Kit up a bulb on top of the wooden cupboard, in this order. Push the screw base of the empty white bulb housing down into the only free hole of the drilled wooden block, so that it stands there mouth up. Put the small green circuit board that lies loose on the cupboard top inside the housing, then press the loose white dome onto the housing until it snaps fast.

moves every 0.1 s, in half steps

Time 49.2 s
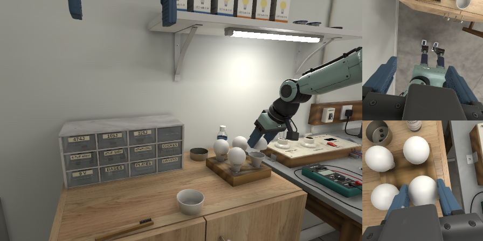C514 R569565428480585548592500539053e602492332 L483487318500600500594500535094e487460250

hold
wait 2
R500512500
R498526499
R498534499
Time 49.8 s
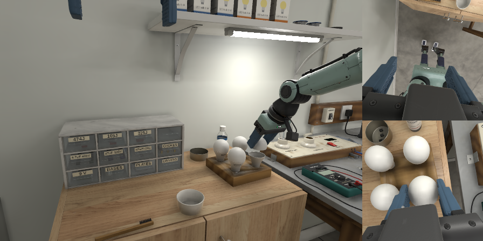C514 R569566428480585548592500539053e602493332 L483487318500600500594500535094e487460250

R498536499
R500530500
R501524498
hold
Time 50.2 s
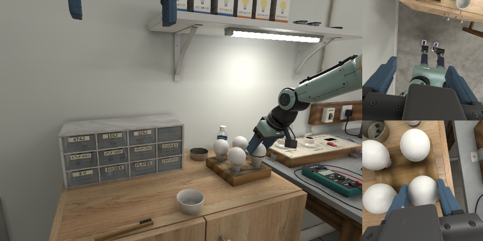C514 R569571428480585548592500539053e602494333 L483487318500600500594500535094e487460250

R500506500500500500519
hold
hold
hold
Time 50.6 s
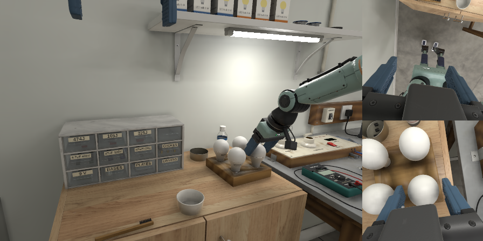C514 R569572428480585548592500539072e602495333 L483487318500600500594500535094e487460250

R500498500
R499480502
R499458504
R498442506
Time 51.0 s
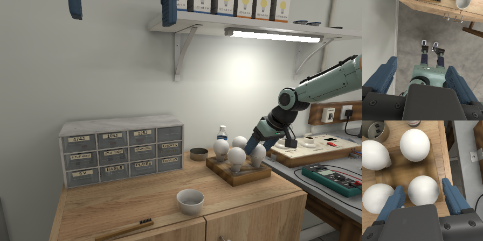C514 R569570429480585548592500539072e602494333 L483487318500600500594500535094e487460250

R497440507
R498458506
hold
R499492502
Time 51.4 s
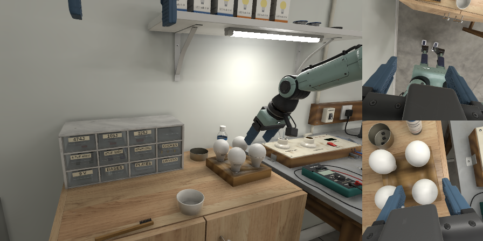C514 R569563429480585548592500538072e601492332 L483487318500600500594500535094e487460250

hold
hold
hold
R500500500500500500460
R500500500500500500460
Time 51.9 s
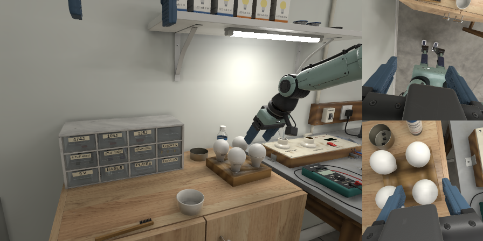C514 R569562430480585548592500539072e601492332 L483487318500600500594500535094e487460250

R500500500500500500460
R500500500500500500481
hold
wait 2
R500506500
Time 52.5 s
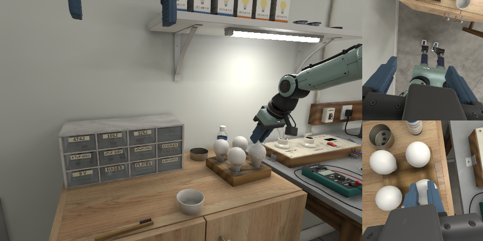C514 R569562430480585548592500539020e601492332 L483487318500600500594500535094e487460250

R500512500500498500500
R500520500
R500524500
R500526500
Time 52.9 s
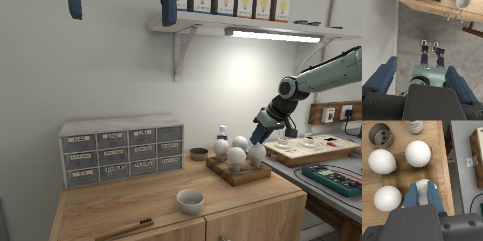C514 R568563430479585549592500539020e602493332 L483487318500600500594500535094e487460250

R501532498
R503532499498500499500
hold
hold
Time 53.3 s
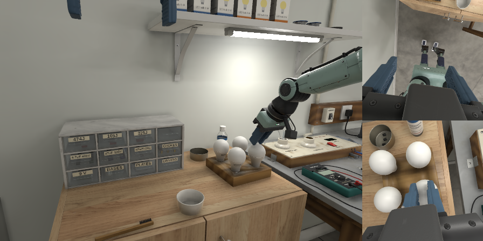C514 R568564430478584550592500539020e602493332 L483487318500600500594500535094e487460250

R503530497
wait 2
R503520497
R503508497
R503498499
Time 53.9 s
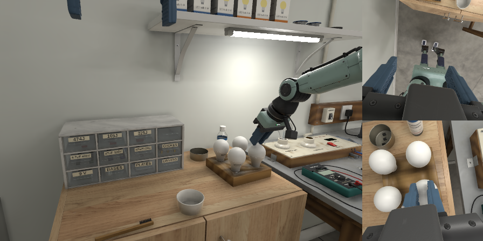C514 R568564430478584550592500539020e602493332 L483487318500600500594500535094e487460250

R502488501
hold
R500488500
hold
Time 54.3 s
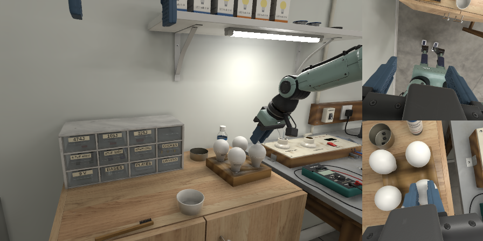C514 R569563430479585548592500539020e602492332 L483487318500600500594500535094e487460250

hold
hold
hold
R500500500500500500540
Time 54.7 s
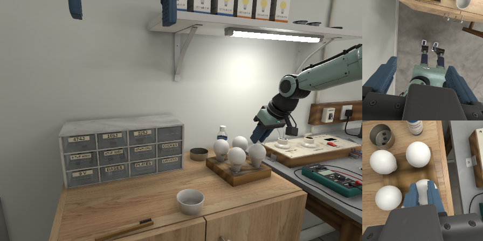C514 R569562430479585548592500539020e602492332 L483487318500600500594500535094e487460250

R500500500500500500540
R500500500500500500540
R500500500500500500516
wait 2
R501510498
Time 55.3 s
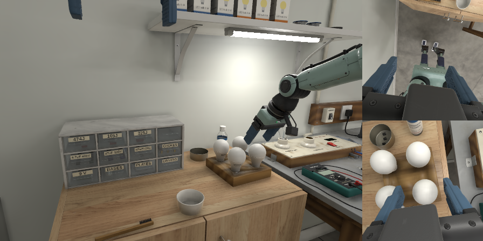C514 R569562430479585548592500539076e602492332 L483487318500600500594500535094e487460250

R501526496
R502540494
R502548494
R504546495
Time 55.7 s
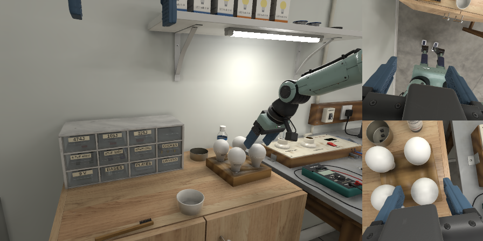C514 R569567429479585548592500539076e602493332 L483487318500600500594500535094e487460250

R503540497
R503528499
hold
hold
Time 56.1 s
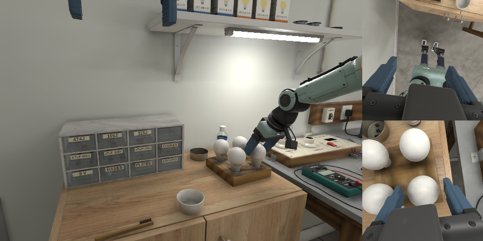C514 R569572429479585548592500539076e602495333 L483487318500600500594500535094e487460250

hold
R498502499500500500460
R498500499500500500460
R498500499500500500460
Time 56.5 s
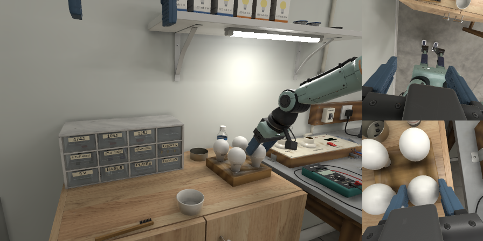C514 R569572429479585548592500539056e602495333 L483487318500600500594500535094e487460250

R500500500500500500490
R500500500500500500490
R500496500500500500490
R500492500500502500490
R500488500
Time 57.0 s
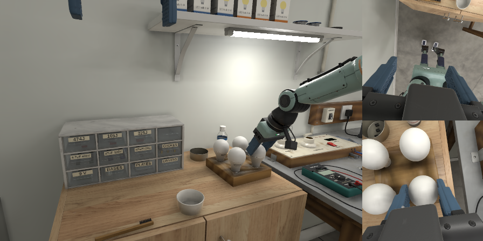C514 R569572429479585548592500539053e602495333 L483487318500600500594500535094e487460250

R500488500
hold
hold
hold
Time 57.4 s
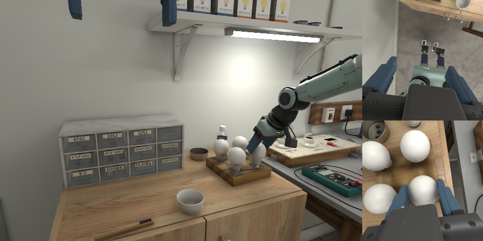C514 R569570429480585549592500539053e602494333 L483487318500600500594500535094e487460250

R500498500
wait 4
R500506500
R500512500
R500514500
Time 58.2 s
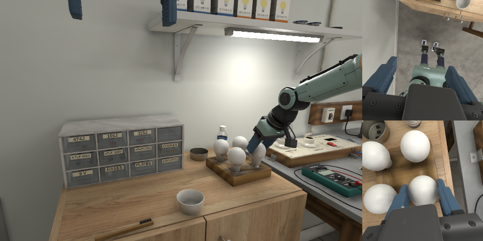C514 R569571429479585549592500539053e602494333 L483487318500600500594500535094e487460250

R502512501500500500525
hold
hold
hold
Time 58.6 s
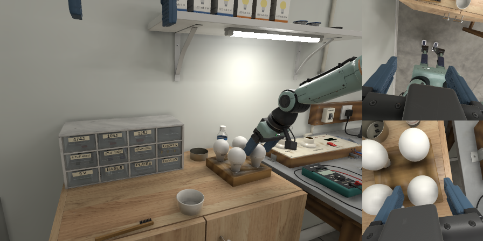C514 R569572429479585549592500539078e602495333 L483487318500600500594500535094e487460250

R499498497
R502480494
R504456491
R509430478
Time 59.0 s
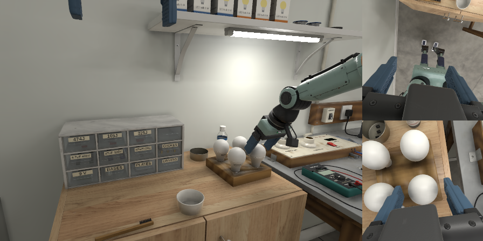C514 R570569428480585549592500538078e602493332 L483487318500600500594500535094e487460250

R514416465
R519416456
R521428450
R519446456
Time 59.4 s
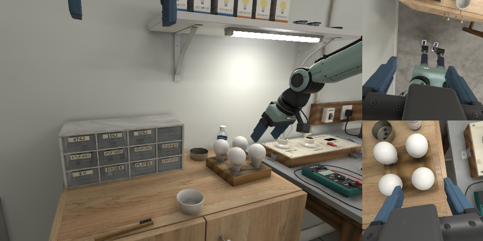C514 R572556421480585549592500539078e605484325 L483487318500600500594500535094e487460250

R516464463
R509480476
R505490487
hold
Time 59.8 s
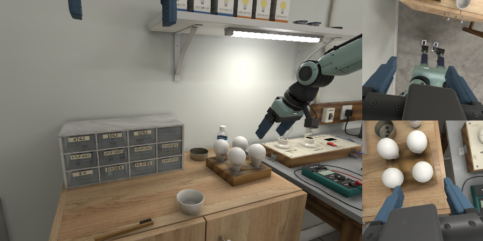C514 R574553417479585549592500539078e607479321 L483487318500600500594500535094e487460250

hold
hold
hold
hold
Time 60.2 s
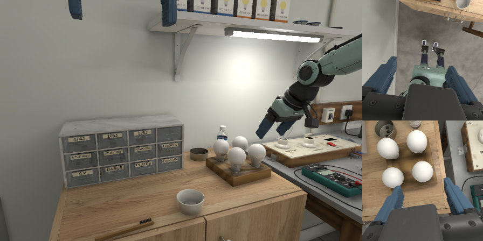C514 R574552417479585549592500539078e607479321 L483487318500600500594500535094e487460250

hold
hold
hold
hold
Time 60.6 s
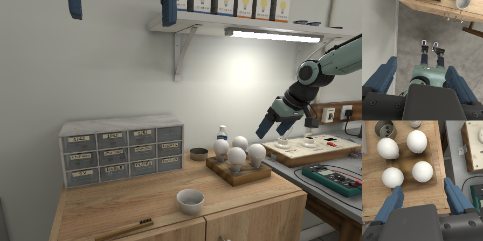C514 R574552417479585549592500539078e607479321 L483487318500600500594500535094e487460250

done
